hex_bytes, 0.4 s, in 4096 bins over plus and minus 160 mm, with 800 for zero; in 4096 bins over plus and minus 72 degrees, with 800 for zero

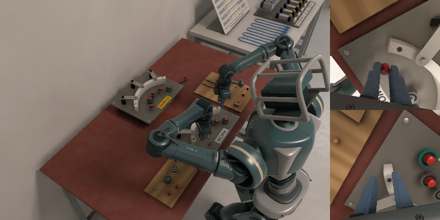R 258 1161 1115, -2 100 1, 20 1 -98, 24. L 138 1167 895, -1 100 -1, -26 1 96, 15. Base. Camera 1239, -2 74 68, 100 3 0

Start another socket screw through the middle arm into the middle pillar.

BC468F84D7F57FB321C86503B067BA800800800FFF800800800
